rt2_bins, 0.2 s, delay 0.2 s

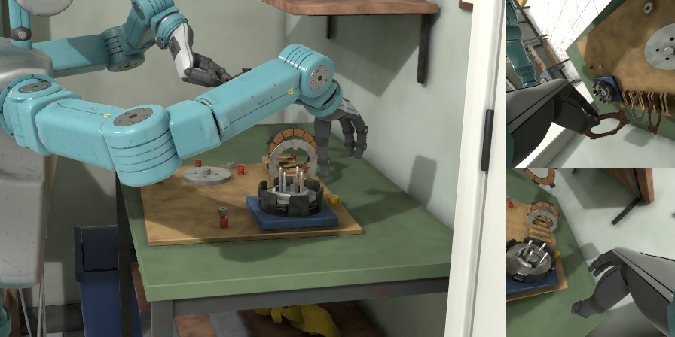R 585 -437 157, 15 7 -99, 88 44 17, 70, tips 15 4 124, 21 89 125, 4 89 125. L 521 -105 236, 83 -35 -43, 54 70 46, 0, tips 15 -39 124, 17 -52 126, 7 -45 63. Base. Camera -154 -1614 561, 42 86 -29, 90 -44 1

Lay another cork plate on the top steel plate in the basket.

0 128 128 128 128 128 128 68 128 128 128 128 128 128 128 128 128 130 114 122 139 109 110 255 128 128 128 128 128 128 128 128 128 128 128 128
